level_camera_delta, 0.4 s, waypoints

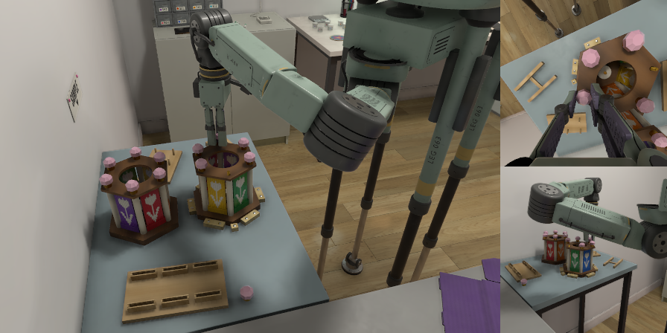R -78 457 761, 0 100 0, -14 0 -99, 23. Base. Camera 617, 0 59 81, 100 1 0

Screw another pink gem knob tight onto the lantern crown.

R500500500500526500515 B500500500
